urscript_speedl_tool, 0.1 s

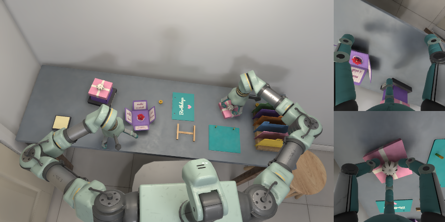R 440 1093 572, 0 100 0, -60 0 -80, 43, tips 0 -30 147, 25 15 147, -25 14 147. L -104 1073 403, 12 98 13, -64 17 -75, 142, tips 0 82 147, 71 -41 147, -71 -41 147. Base. Camera 1929, 10 90 44, 99 -11 0

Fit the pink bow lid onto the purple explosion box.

speedl(in_tool([0.000, 0.000, 0.000, 0.00, 0.00, 0.00]), a=5) # right
rq_move(178) # right
set_thumb([0.000, 0.016, 0.000]) # right
set_index([-0.011, -0.011, -0.001]) # right
set_middle([0.012, -0.005, -0.001]) # right
speedl(in_tool([0.000, 0.000, 0.000, 0.00, 0.00, 0.00]), a=5) # left
rq_move(0) # left
set_thumb([0.000, 0.000, 0.000]) # left
set_index([0.000, 0.000, 0.000]) # left
set_middle([0.000, 0.000, 0.000]) # left
set_base([0.000, 0.000, 0.00])
